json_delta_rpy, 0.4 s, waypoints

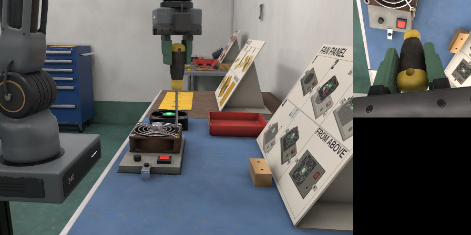R 442 -49 235, 1 -1 -100, 93 37 0, 31. Base. Camera 503 -768 288, -8 97 -25, 100 9 1

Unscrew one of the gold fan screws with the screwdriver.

{"arm": {"position": {"x": 0.3, "y": 1.0, "z": 1.9}, "rotation": {"roll": -0.1, "pitch": 0.1, "yaw": 0.0}, "grip": 0.23}, "base": {"forward": 0.6, "left": 0.0, "turn_left": 0.0}}
